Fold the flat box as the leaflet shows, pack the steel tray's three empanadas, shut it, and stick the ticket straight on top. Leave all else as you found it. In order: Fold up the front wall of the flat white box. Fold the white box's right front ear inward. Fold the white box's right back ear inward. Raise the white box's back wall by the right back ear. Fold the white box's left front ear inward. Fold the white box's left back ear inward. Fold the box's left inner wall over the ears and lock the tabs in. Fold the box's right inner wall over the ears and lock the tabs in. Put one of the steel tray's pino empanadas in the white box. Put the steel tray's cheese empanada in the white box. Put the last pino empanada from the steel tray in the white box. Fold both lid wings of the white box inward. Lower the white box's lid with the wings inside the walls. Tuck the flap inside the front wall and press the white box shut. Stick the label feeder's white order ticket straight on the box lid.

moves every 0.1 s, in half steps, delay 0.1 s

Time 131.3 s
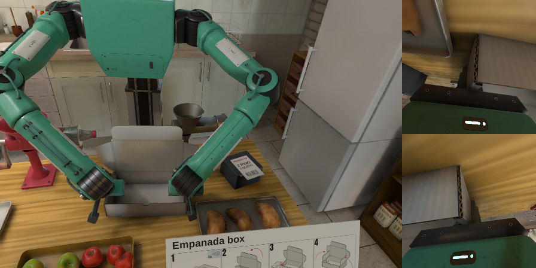C535 R436672404496581559400500494009e369580412 L496672408496583556400499493009e554579434

hold
R499502506504502500515 L497502508504500500515
R499498510 L497498514
L498498516
R497496508502500498500 L499496514502502500500
R495480509494500499500 L499478510494502501500
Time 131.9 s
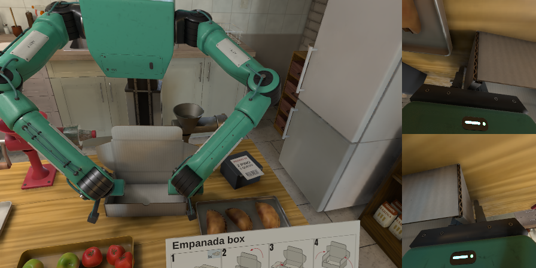C535 R436671404497580559400500494024e368579411 L496672408495582557400499493024e555578435

R497460506484500500500 L499454506486502499500
R498434502476500498500e471432491 L498430502478500498500
R496426500472500497500e467420493 L502424502474500497503
R494434499476504498500 L512438499478500496500
R492450499482510500500 L527460493484498498507
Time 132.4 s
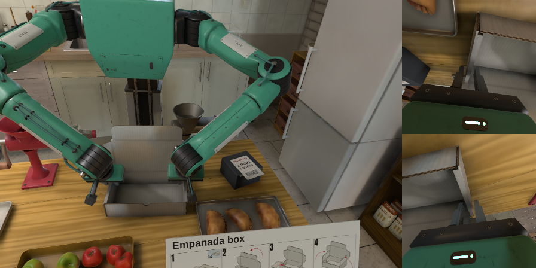C535 R436660405498589546400501494024e361566410 L496660410497590544400500494028e563568439

R486466497490520501500 L555480482488496499500
R481474496496528500503 L578488476490494499508
R478478496498534502500e463480508 L596492472490494499500
R476478496496536502500e461480510 L599492470488494499508
R476478496496536502500e459478512 L602494472486494497500
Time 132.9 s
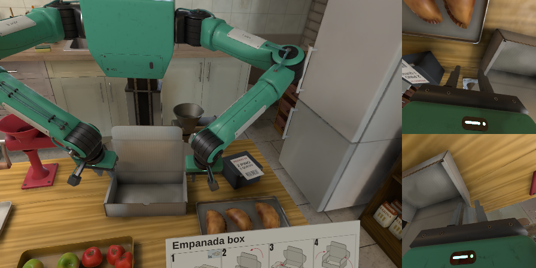C535 R432650404505593537401500514027e351557412 L513653404497594533401500490043e574563448

R474478497498536500500e463480512 L602500472486494497509e532494539
R473478495498536500500 L601506470488492497500e526496534
R475478494496534500503 L603510467488492497508e521498530
R475480494496534502500 L602518472488494497500e517506524
R473478495496536502500 L600520472488494497508
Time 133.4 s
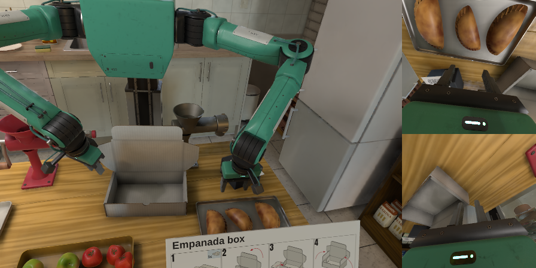C535 R426644402516594531411500546030e340550415 L540654396496598521401500483068e583561459

R473476495498536502500 L600522472487494495500
R473478495498536500500 L594522472487494495504
R473478495496534500500 L574518478490494497500
R475478494496532502500 L551512487492496499500
R480482498498526502500e485480512 L523504494
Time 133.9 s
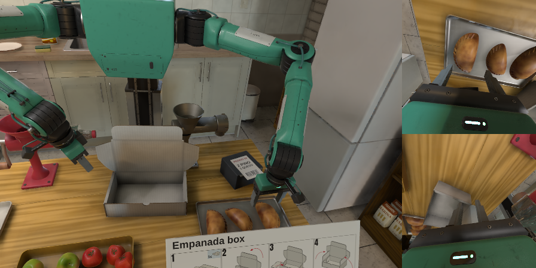C535 R419639400523595522431501572030e330544421 L565660388498599511403500478080e586564464

R486488499498518500500
R492494499500510500500
hold
hold
hold
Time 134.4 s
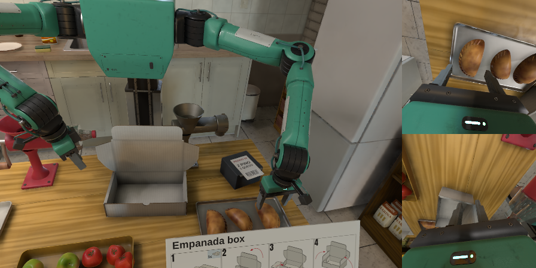C535 R416636399525595517442501581030e327541423 L569661387498600509403500477080e586564465

hold
hold
R496498504 L498496502
R492498505 L496494504
R492498505
hold
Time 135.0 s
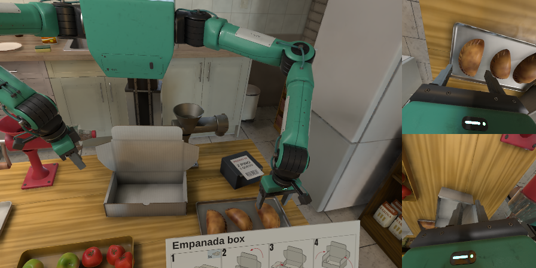C535 R416636399525595518442500581030e326541423 L568661387498600509403500477080e586564465

hold
hold
L500502504506500501497
L499508506514500503495
L499512506525500506500
L497516506531502507497
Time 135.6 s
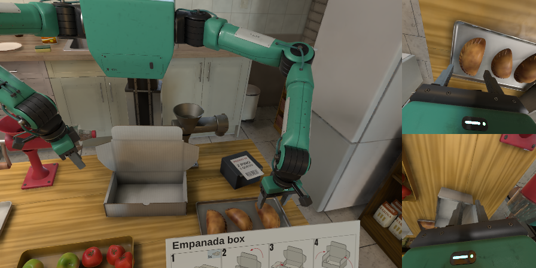C535 R416636400525595518442500581030e326541423 L569662388497599514403500477075e585565463

L496514504529502507500
L497514506522500504500
L499518506514500503500
L498522504
L498514502
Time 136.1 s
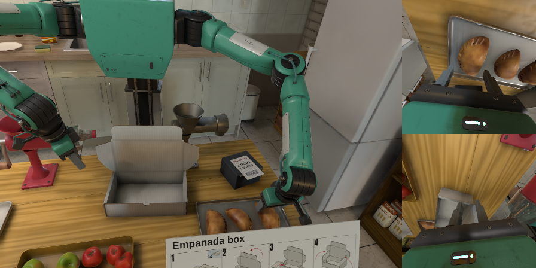C535 R415636400525595518442500581030e326541423 L568667389492593536403500478072e577571452

hold
hold
hold
L498500502
L496504502
L496508502
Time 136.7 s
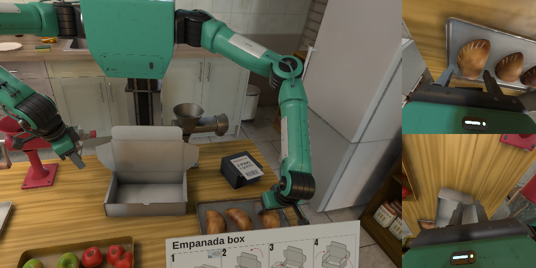C535 R415636400525595518442500581030e326541423 L568669389492593536402500478072e576573452

L498508502
L498508502
L498508502
L498508502
L498508502
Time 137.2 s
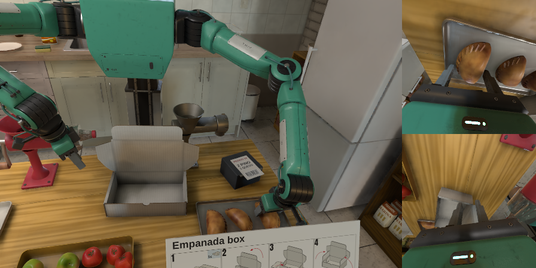C535 R415636400525595518442500581030e326541423 L568672389492593536402500478072e575575451

L496506502
L498498502
hold
hold
hold
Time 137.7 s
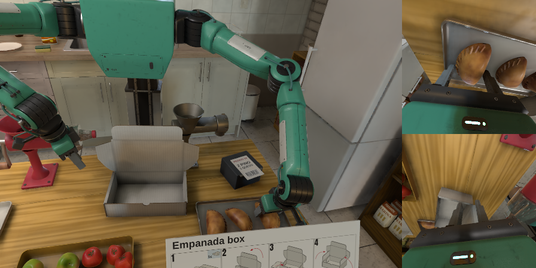C535 R415636400525595518442500581030e326541423 L568673389492593536402500478072e574575451

hold
hold
L496502500
L496506500
L496508502
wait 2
L498504502500500500495
L498502502
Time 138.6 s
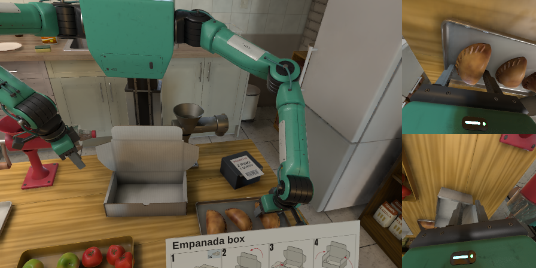C535 R415636400525595518442501581030e326541423 L568673389491593536402500478071e574575450

L498500502
hold
hold
hold
hold
L496500502500500500497
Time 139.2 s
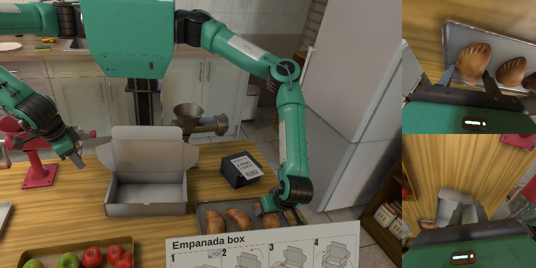C535 R415636400525595518442500581030e326541423 L568673388491593536402499478066e574575451

L496500502500500500496
hold
hold
L498500504500500500497
hold
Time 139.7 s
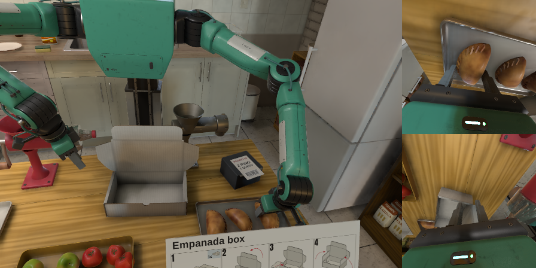C535 R415636400525595518442500581030e326541423 L568673388491593536402499478062e574575450

hold
L498492504
L498482504500500500497
L500466502500500500496
L498450500
L498426496
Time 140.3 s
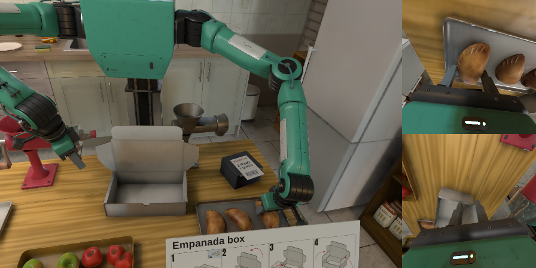C535 R416636400525595518442500581030e326541423 L568670389491593536402499478059e575574452

L491414495500498500500
L474428499500496500500
L452454507500492500500
L423478512502490500500
L401490518502486498500
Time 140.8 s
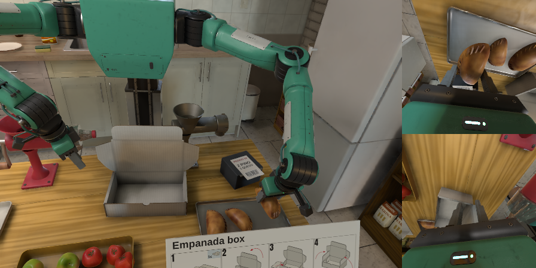C535 R415636400525595518442500581030e326541423 L563653388490593536403499475058e579565455

L388496521502486498500e488494485
L386496522500486500500
L386496522500488500500
L388496521500490500500
L388496521500492500500
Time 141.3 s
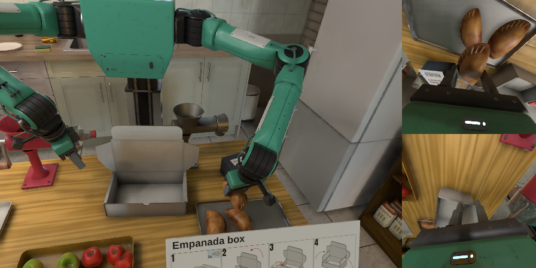C535 R415636400525595518442500581030e326541423 L535652393487593535407501464058e578564452

L388498521500494502500
L388498521500494502500e464502461
L388496521500492500500
L388494521500492500500
L392496523500494500500
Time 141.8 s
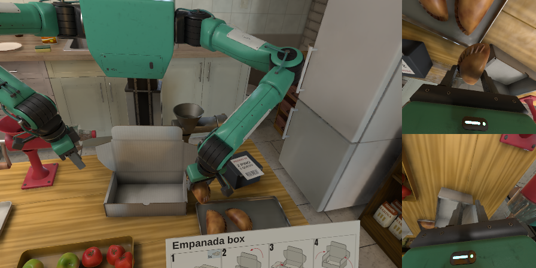C535 R415636400525595518442500581030e326541423 L505652398485593534409501458058e570564445

L404498522500494500500
L422502522
L454510525498496502500
L481516526
L498510518
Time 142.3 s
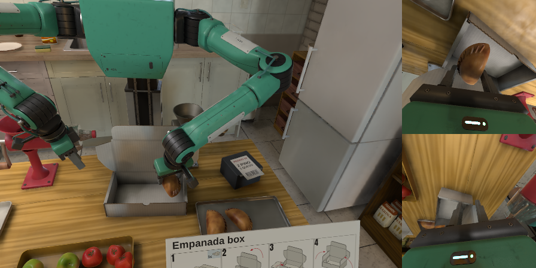C535 R415636400525595518442500581030e326541423 L482653404483593534411501453058e562567437

L499502510
hold
hold
hold
hold
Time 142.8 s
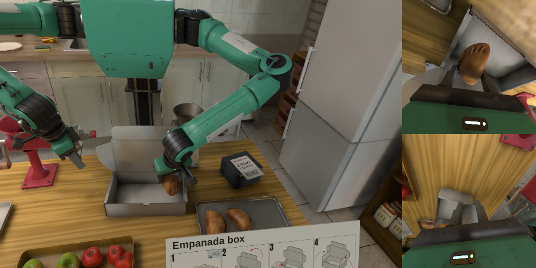C535 R415636400525595518442500581030e326541423 L482655406482593533412500453058e562568438

L502498502
L504500502
hold
L500498502
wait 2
L498512504500502500500
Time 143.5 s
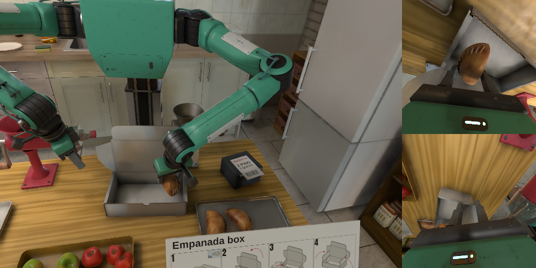C535 R415636400525595518442500581030e326541423 L482655406482593533412500453058e563568438

L498528504500504500500
L500542504
L500544502
L500546504
L500542502e483520492
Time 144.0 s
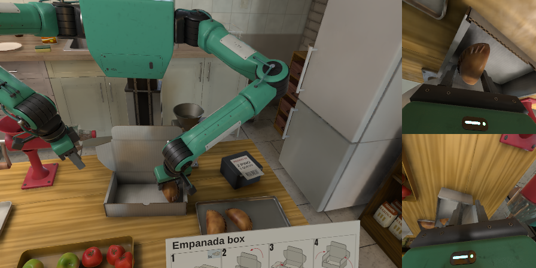C535 R415636400525595518442500581030e326541423 L482664406483593534411500454058e561572437

L500534504
L500522502
L500518502
L500514502
L500508502
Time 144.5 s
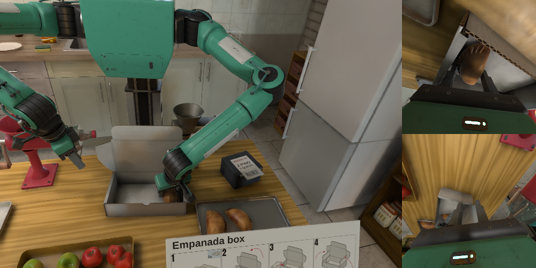C535 R415636400525595518442500581030e326541423 L482672407483593534411500454058e558576437

hold
hold
L500498502
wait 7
L500498502500500500512
hold
hold
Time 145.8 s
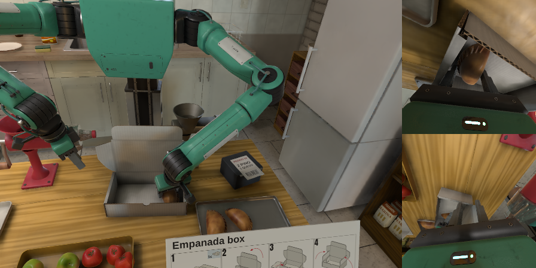C535 R415636400525595518442500581030e326541423 L482673407483593534411500454067e558577437

hold
L500494502
L500476502
L500452500500500500500
L503432492
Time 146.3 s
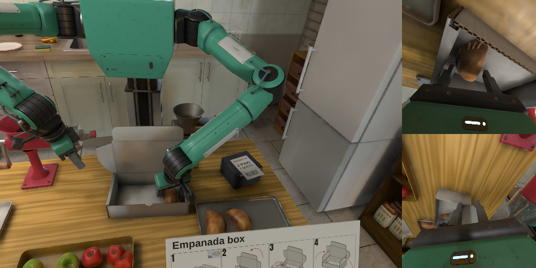C535 R415636400525595518442500581030e326541423 L482670406483593534411500454070e559576437

L506422481
L514424464
L527436453498498498500
L551464449494494497500
L572490453489492495500
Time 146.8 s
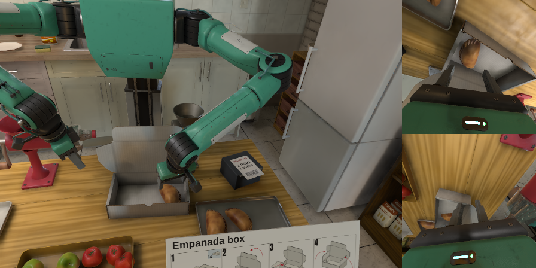C535 R415636400525595518442500581030e326541423 L487652398484593532411500454070e561567437

L588508455487492493500
L598514458487490491500
L603516461487490491500e526494523
L605516467487490489500e529492527
L604516475485490489500e529496529
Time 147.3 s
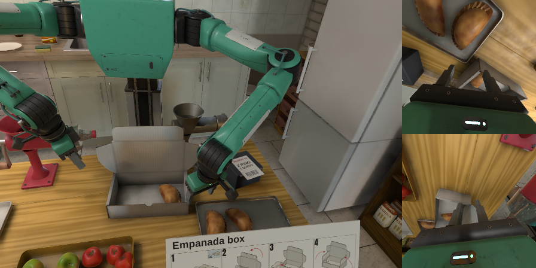C535 R415636400525595518442500581030e326541423 L511654386487597520416500446070e569565443

L607516483485490491500e531500533
L607514489487490491500
L602516494489492491500
L578512498491494491500
L552506499493496495500
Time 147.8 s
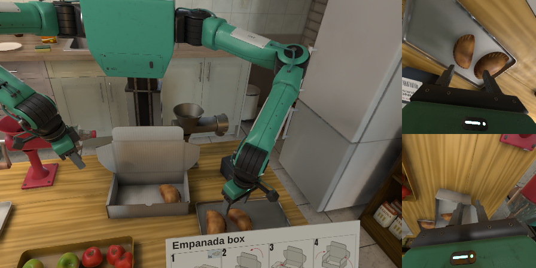C535 R415636400525595518442500581030e326540423 L539659382494599509421500439070e578564453

L524500500496498496500
hold
hold
hold
L498498502
L498500502500500502500
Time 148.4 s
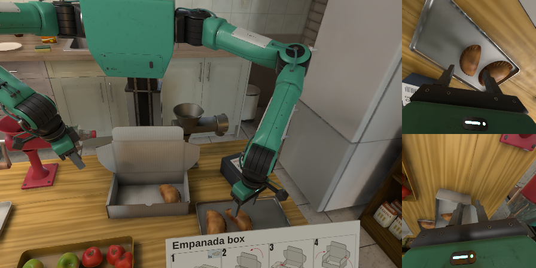C535 R415636400525595518442500581030e326540423 L544660381496600506422501438070e580564456

L496504504507500505500
L497508506513500511496
L495514511522500516500
L495518513526500521500
L493518511524500522500
